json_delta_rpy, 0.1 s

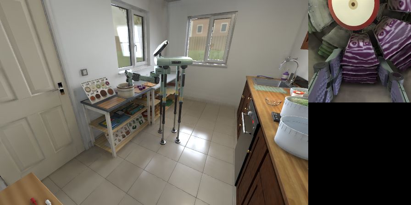R 583 -107 880, -8 -5 -100, 51 -86 0, 52. Base. Camera 383 1782 1467, -7 -91 -41, -100 8 -1

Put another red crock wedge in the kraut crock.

{"arm": {"grip": 0.56}}
